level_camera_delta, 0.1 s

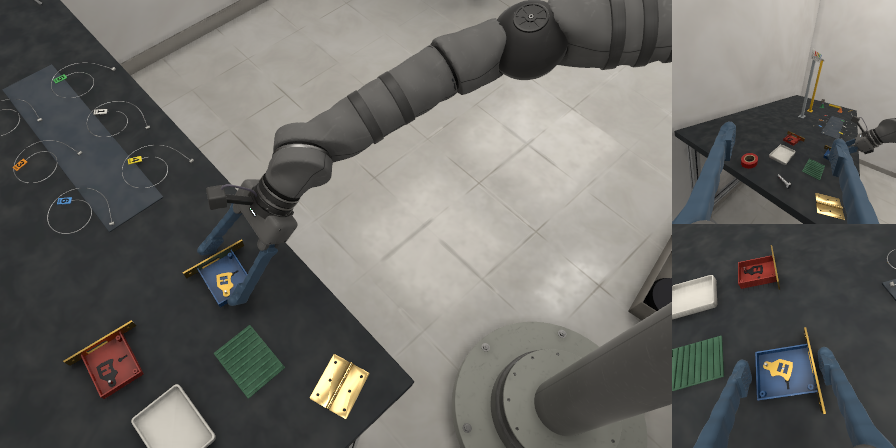R -178 771 342, -54 76 -36, -56 0 83, 90. L 70 525 -46, -93 7 36, 36 1 93, 124. Camera 799, 0 87 49, 100 0 0

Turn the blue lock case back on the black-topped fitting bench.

R503478499500501500500 L500500500
